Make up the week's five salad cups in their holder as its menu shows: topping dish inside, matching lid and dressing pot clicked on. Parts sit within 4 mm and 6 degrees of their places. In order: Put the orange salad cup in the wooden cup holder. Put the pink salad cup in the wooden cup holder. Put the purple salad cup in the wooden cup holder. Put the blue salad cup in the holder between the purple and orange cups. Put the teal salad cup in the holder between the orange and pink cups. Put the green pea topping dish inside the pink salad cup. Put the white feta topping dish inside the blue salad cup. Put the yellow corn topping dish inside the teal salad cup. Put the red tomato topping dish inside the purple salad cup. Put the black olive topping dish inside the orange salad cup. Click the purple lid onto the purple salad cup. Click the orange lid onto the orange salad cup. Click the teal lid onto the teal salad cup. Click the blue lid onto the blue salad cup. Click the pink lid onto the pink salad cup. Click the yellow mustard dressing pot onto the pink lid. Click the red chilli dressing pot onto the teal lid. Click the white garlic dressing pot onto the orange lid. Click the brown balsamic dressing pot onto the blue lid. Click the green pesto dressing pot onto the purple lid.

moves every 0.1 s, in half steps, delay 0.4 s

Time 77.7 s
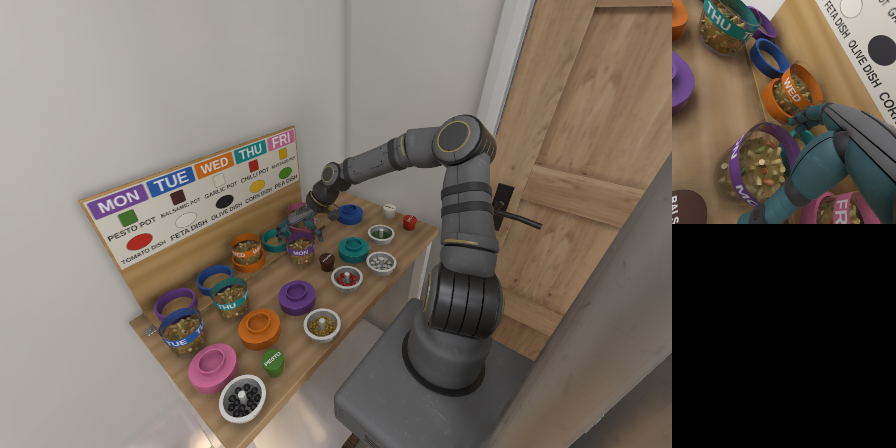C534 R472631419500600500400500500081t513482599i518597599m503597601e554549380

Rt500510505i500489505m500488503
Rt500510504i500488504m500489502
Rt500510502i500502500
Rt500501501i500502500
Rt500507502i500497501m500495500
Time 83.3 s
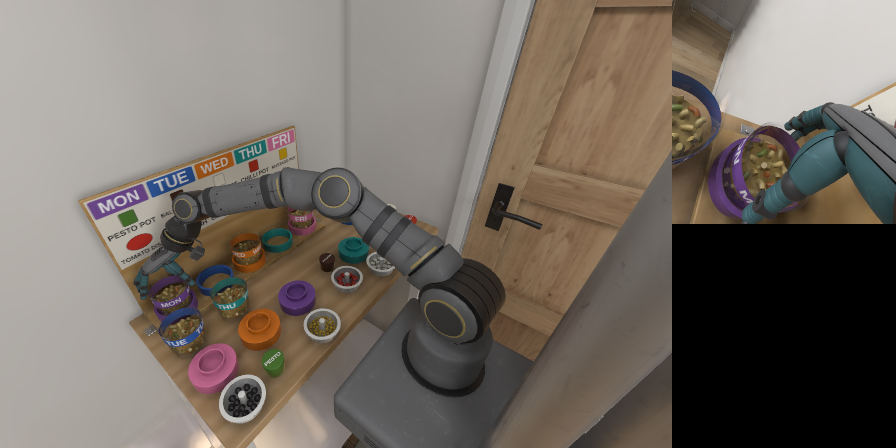C534 R400627373500600498406500466081t512489603i518591603m503587605e500567371

R553494426
R565508409502500500500
R564516410
R552522428
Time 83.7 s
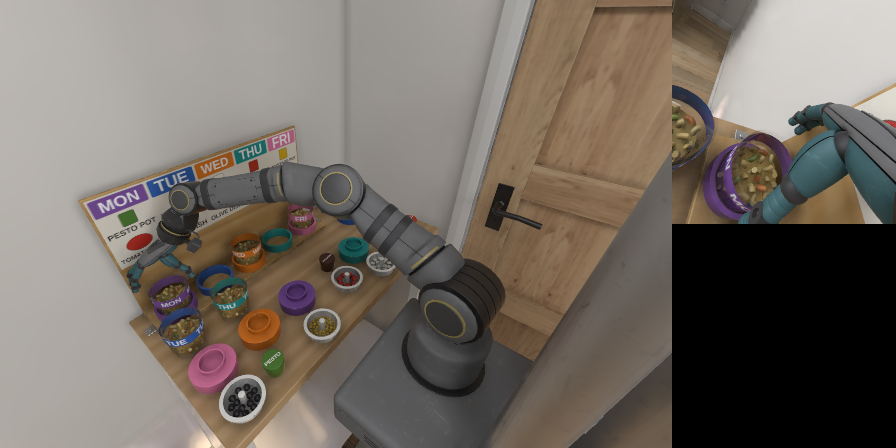C534 R401621372500600498406500466081t512482599i518597599m503597601e500564370

R536520453
R518512477
hold
hold
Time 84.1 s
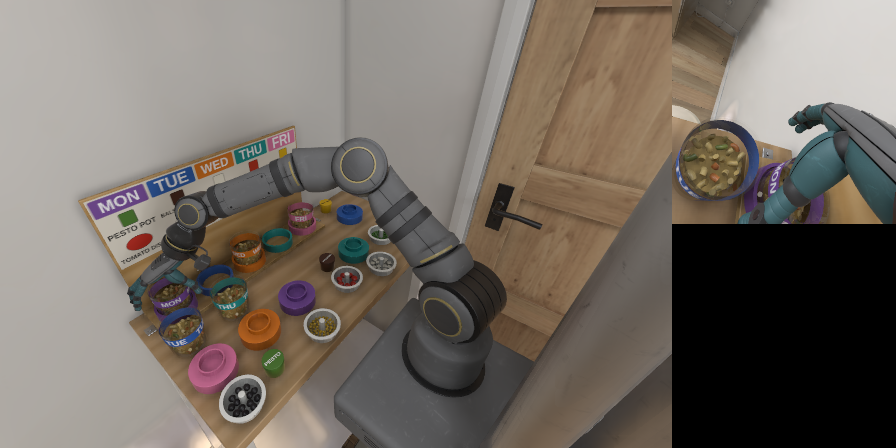C534 R410622358500600500406500466081t513482599i518597599m504598600e509551367

R501500502500500500500
hold
hold
R500512502
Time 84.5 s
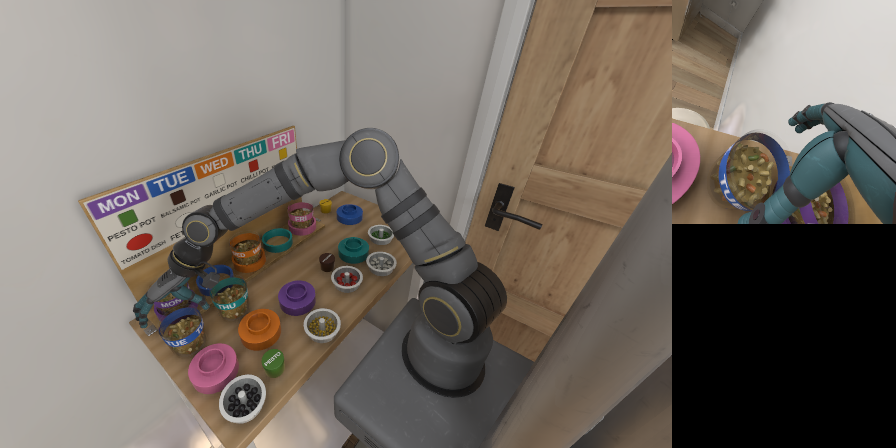C534 R415624351500600500406500466081t513482599i518597599m504598600e511548365

R501536502
R501546502
R501532502
hold
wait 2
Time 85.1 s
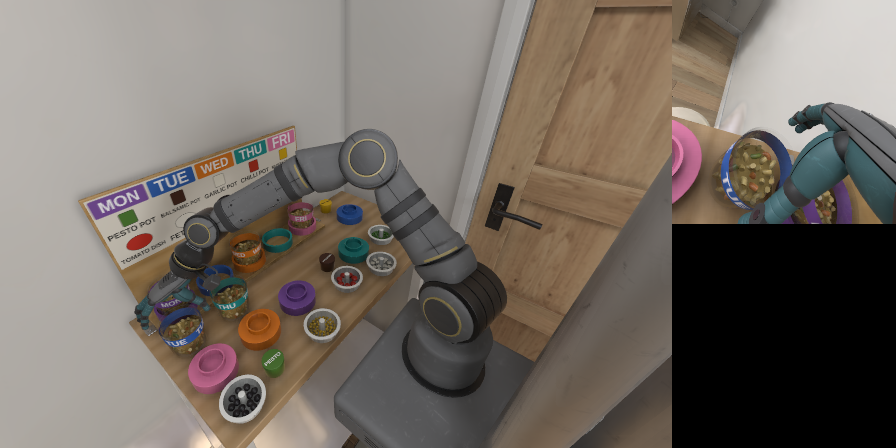C534 R415627352500600500406500466081t513482599i518597599m504598600e511549366

Rt500502501i500499501m500497502
R500500500t500507504i500494504m500492504
Rt500510505i500490505m500488504
Rt500509504i500488505m500488503
Rt500509503i500489503m500490502
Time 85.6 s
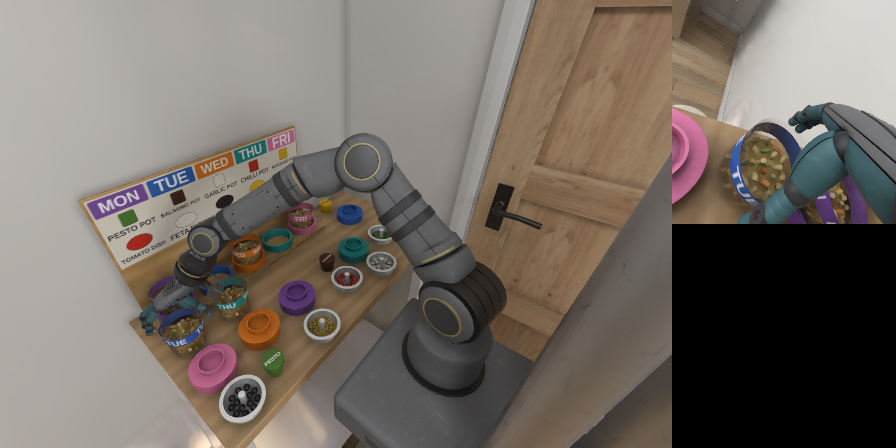C534 R415631352500600500406500466081t513482599i518597599m504598600e510551367

R501500502t500505501i500503499m500494501
Rt500499500i500496501m500499500
Rt500505501i500492502m500498500
Rt500510502i500488503m500496500
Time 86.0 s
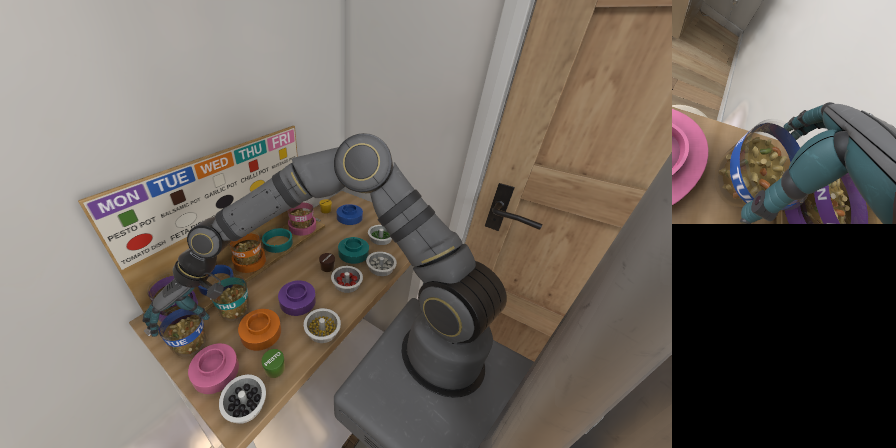C534 R415631352500600500406500466081t513490603i518587604m504585605e509551367

Rt500513503i500488503m500495501
R502496500t500514503i500488502m500492500
R500476500t500517504i499485501m500492500
R500450500
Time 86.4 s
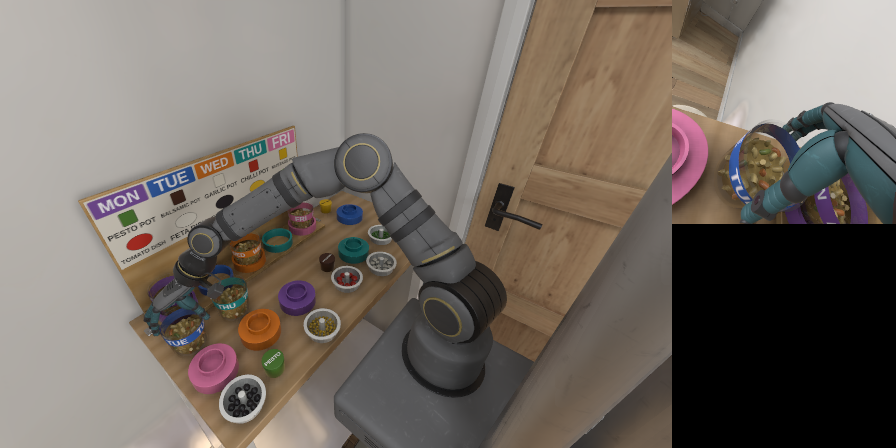C534 R415631352500600500406500466081t513490603i518585605m504583605e509551367

R501414502
R504390507
R512384526
R521394548
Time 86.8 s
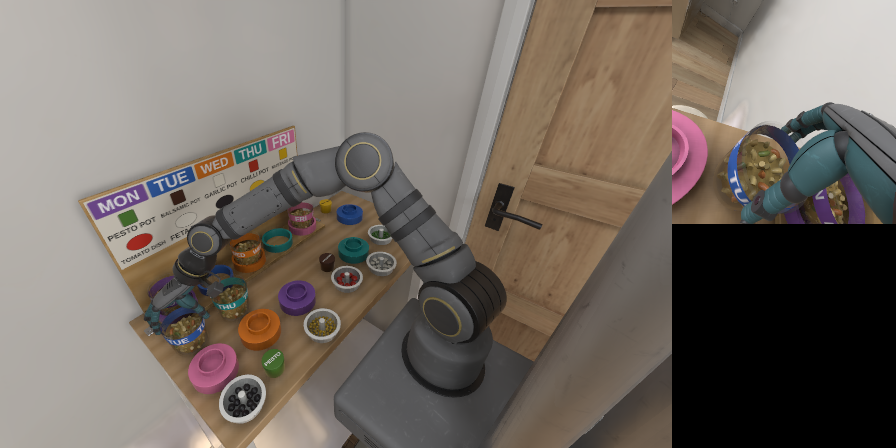C534 R415629352500600500406500466080t512489603i518581605m503581605e510550367

R526420580
R523446604
R515470619
R505486625
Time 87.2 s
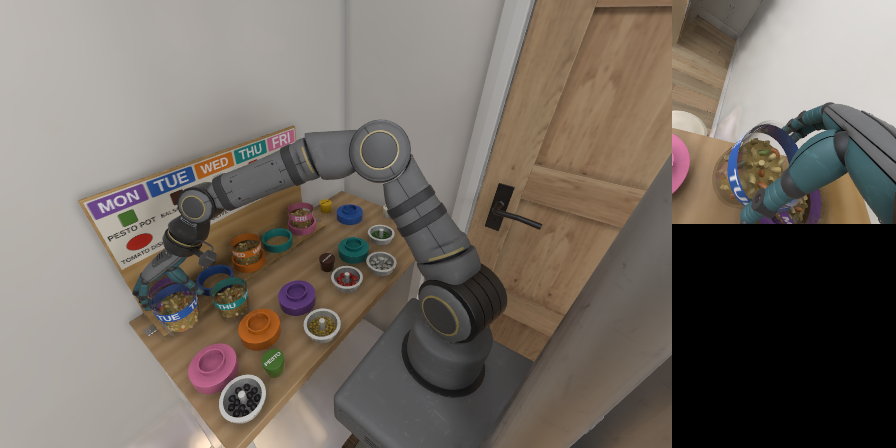C534 R416611354500600500406500466081t513488603i518582605m503582605e515545364

R495506624
R487526616
R486556591
R489580563
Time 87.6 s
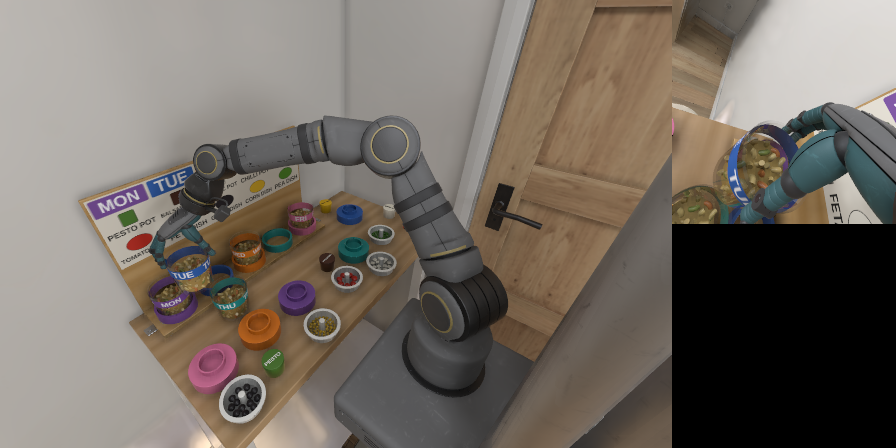C534 R420601372500600499406500466081t513488603i518582605m503582605e520545368

R494584534
R499570514
R501540504
R502516500
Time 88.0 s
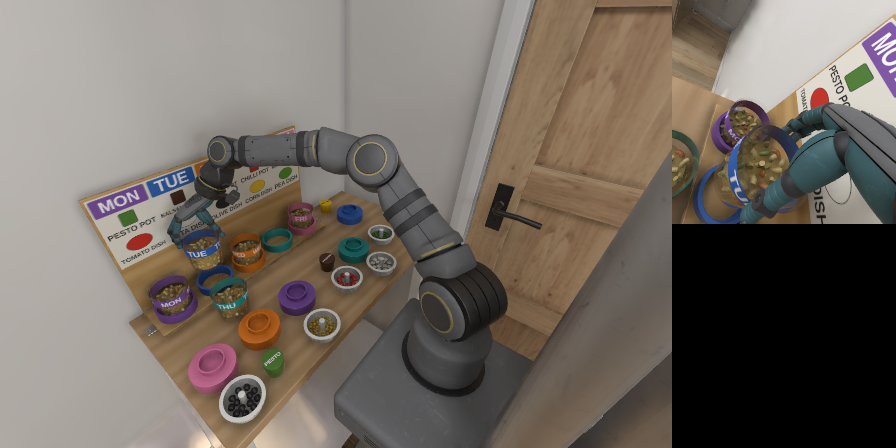C534 R418608392500600499406500466081t513488603i518582605m503582605e515555375

hold
hold
hold
R500504500
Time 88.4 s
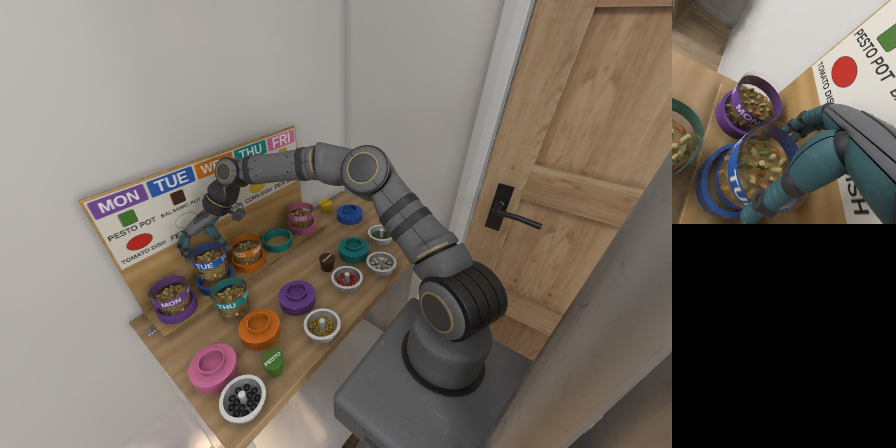C534 R417619395500600499406500466081t513488603i518582605m503582605e513561379

R498512501
R498524501
R500530502
R502534500
R502532500
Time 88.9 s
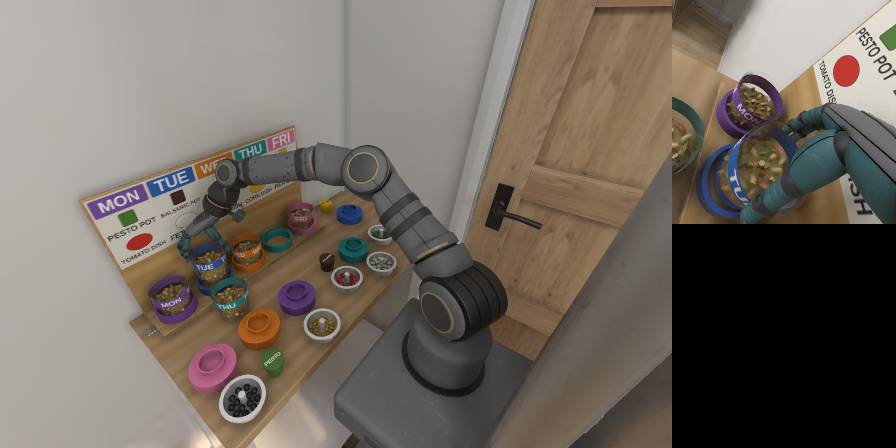C534 R417620394500600500406500466081t513488603i518582605m503582605e513561379

R500522500
hold
hold
hold
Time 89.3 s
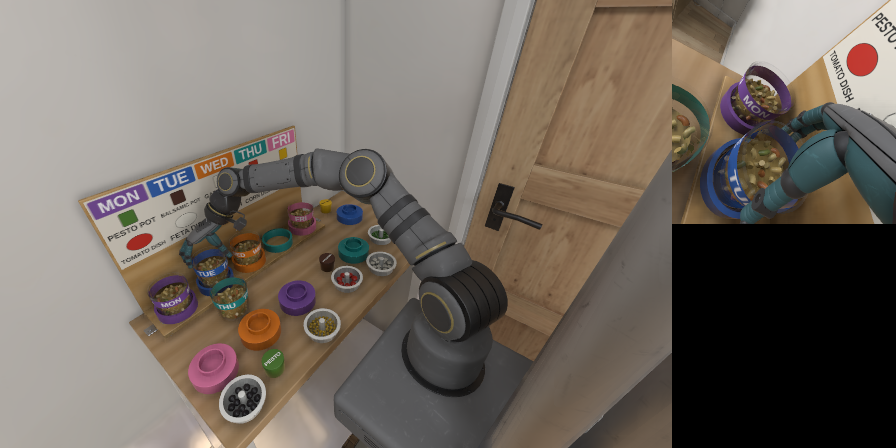C534 R417626395500600500406500466081t513488603i518582605m503582605e512563380

Rt500509503i500494501m500497500
Rt501500500i500499500m500499500
R502498500t500499500i500501500m500501500
R502496500t500499499i500501500m500502500
R502492500t500499499i500502500m500503500
R502486500t500498499i500502500m500503500
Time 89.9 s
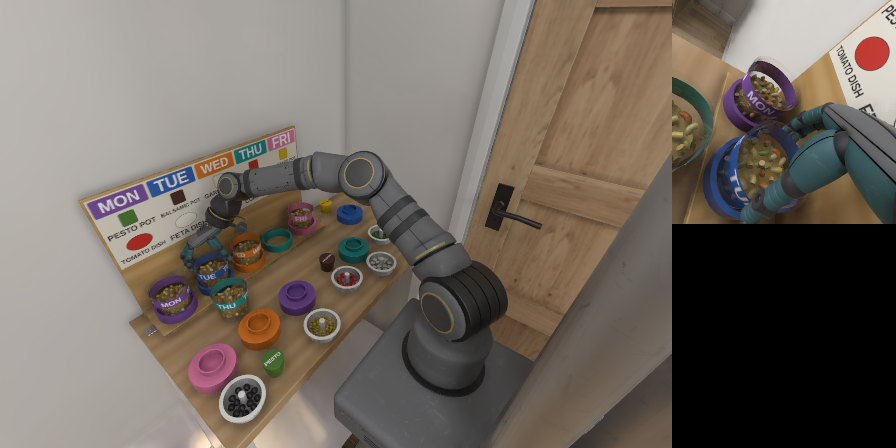C534 R416628394500600500406500466081t512488603i518582605m503582605e512564380

R500474500t500493496i500512496m500511497
R500456500t499493496i500512495m500513496
R514454485t500495497m500510496
R537470457t500501500
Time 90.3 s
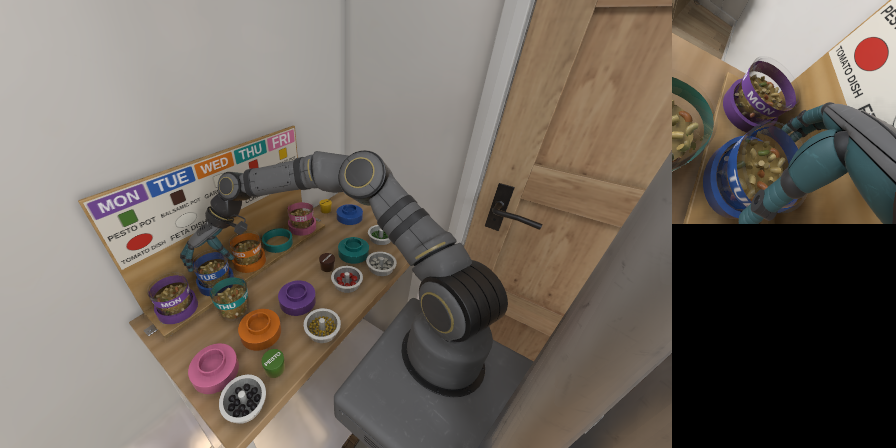C534 R417628394500600500406500466081t513485601i518584605m503584605e512564380

R562494430
R576508413
R576518415
R562524430
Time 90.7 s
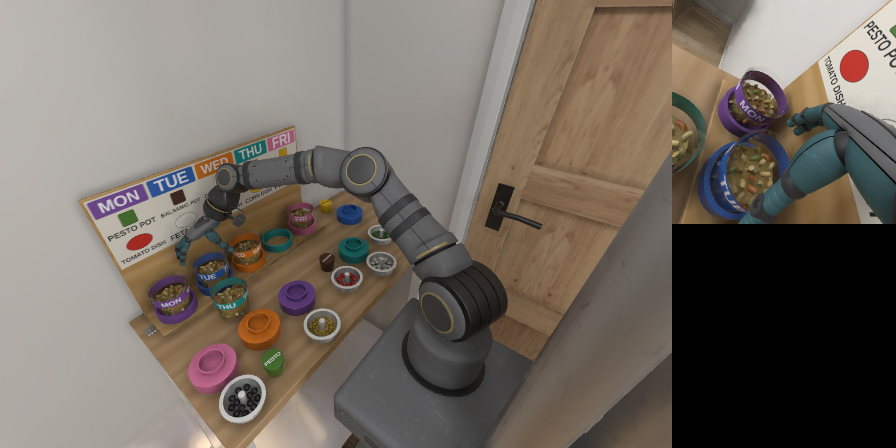C534 R417621394500600500406500466081t512479598i518596600m503596602e513561379

R542522454500500498500
R520512478
hold
hold
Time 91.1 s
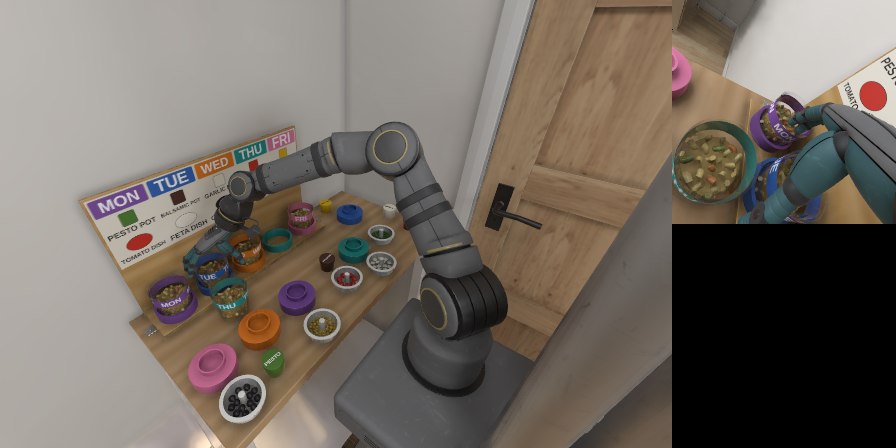C534 R429621380499600500406500466081t513482599i518597600m503598601e525548375

hold
R500514500
R500538502
R500546502
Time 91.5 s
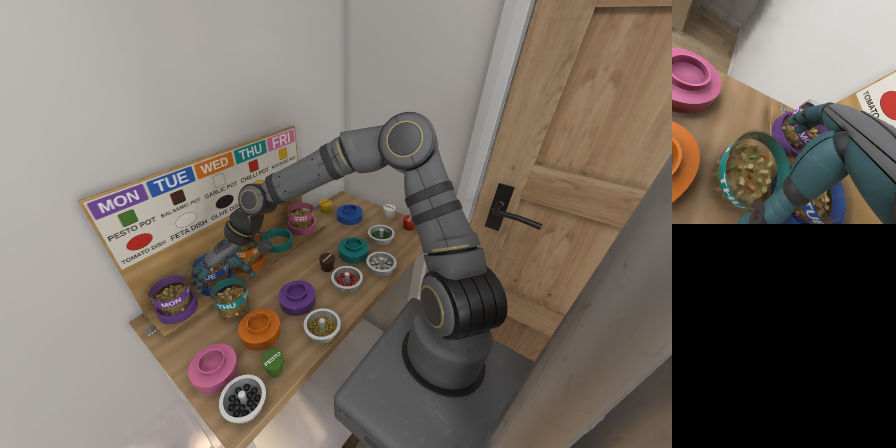C534 R434624374500600501406500466081t513481599i518597600m503598601e528545373

R501532502
hold
R502502500
hold
hold
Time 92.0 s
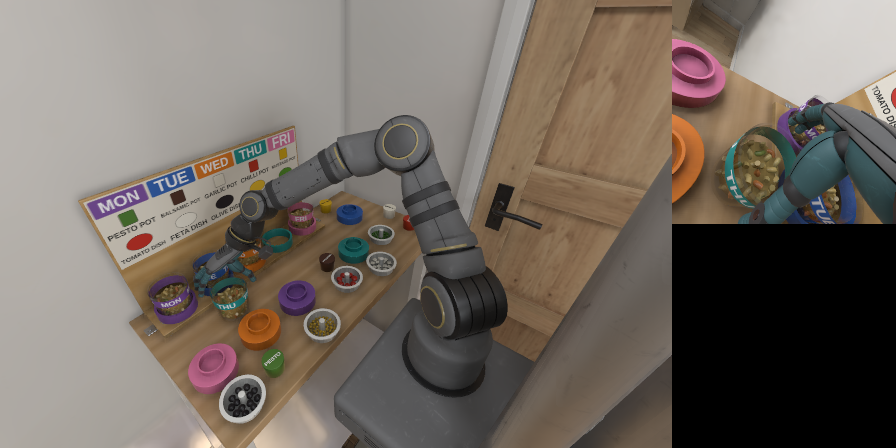C534 R434629374500600500406501466081t513481599i518597600m503598601e526547375

Rt500505503i500493504m500494503
R500500502t500511505i500488505m500488504
Rt500511505i500486505m500488504
R500502500t500509503i500488502m500489502
Ri500504498
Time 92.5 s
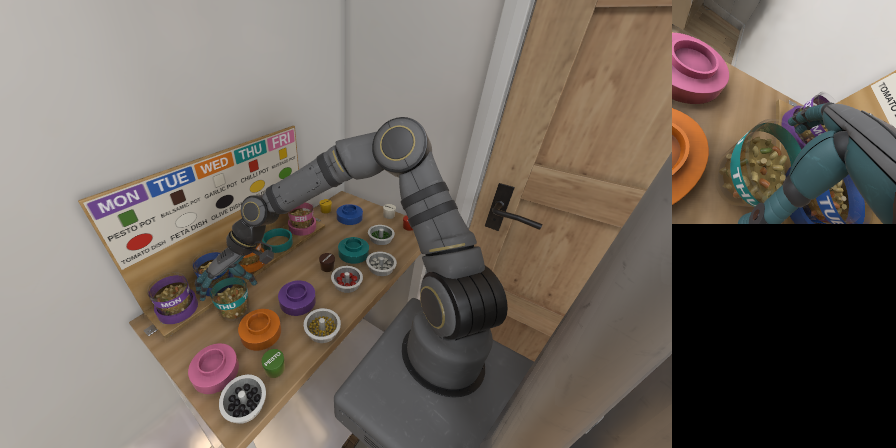C534 R434631374500600500406500466081t513481599i518597600m503597601e526548375

Rt501497499m500495500
Rt501501500i500494502m500499500
Rt500507502i500487503m500497500
Rt500513503i499484503m500496500
